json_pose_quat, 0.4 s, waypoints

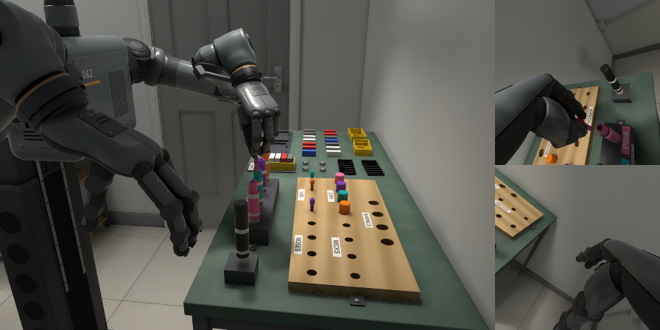R 406 -450 213, 0 0 -100, 100 0 0, 96, tips 17 -13 122, 29 106 123, 6 107 125, -18 107 121. L 475 -63 178, 1 -2 -100, -62 79 -2, 2, tips 17 -36 123, 24 -57 124, 6 -53 124, -13 -42 57. Base. Camera 590 -787 412, -17 92 -34, 99 17 -3
{"right": {"position": [0.406, -0.450, 0.213], "rotation": [0.000, -0.707, -0.707, 0.000], "gripper": 0.096, "thumb": [0.017, -0.013, 0.122], "index": [0.029, 0.106, 0.123], "middle": [0.006, 0.107, 0.125], "ring": [-0.018, 0.107, 0.121]}, "left": {"position": [0.475, -0.063, 0.178], "rotation": [0.002, -0.326, 0.945, -0.010], "gripper": 0.002, "thumb": [0.017, -0.036, 0.123], "index": [0.024, -0.057, 0.124], "middle": [0.006, -0.053, 0.124], "ring": [-0.013, -0.042, 0.057]}, "base": [0.000, 0.000, 0.000]}

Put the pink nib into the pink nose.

{"right": {"position": [0.407, -0.450, 0.213]}, "left": {"position": [0.469, -0.072, 0.171], "rotation": [0.000, -0.325, 0.946, -0.011], "gripper": 0.000, "thumb": [0.018, -0.044, 0.120], "index": [0.023, -0.052, 0.123], "middle": [0.006, -0.050, 0.123], "ring": [-0.013, -0.041, 0.058]}, "base": [0.000, 0.000, 0.001]}
